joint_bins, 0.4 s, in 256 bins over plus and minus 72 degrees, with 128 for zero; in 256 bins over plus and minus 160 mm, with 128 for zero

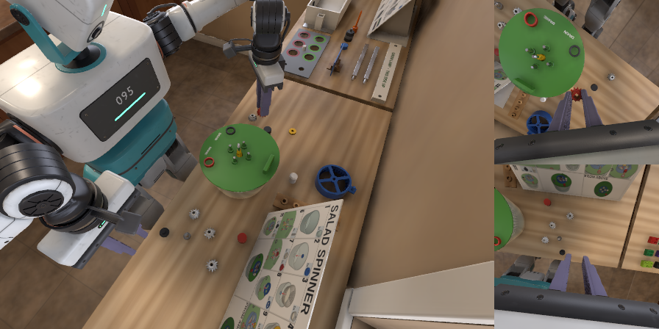R joints 113 56 -80 120 -63 108 -114, 340 -231 263, 0 0 -100, 5 -100 0, 25. L joints 114 57 -92 117 110 -100 -72, 376 241 215, 0 0 -100, -72 69 0, 22. Torso joints 358. Base. Camera 594 -219 745, -26 44 -86, 87 49 -1

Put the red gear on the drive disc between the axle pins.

128 128 128 128 128 128 128 50 135 108 132 119 139 126 146 0 127 128 128 128
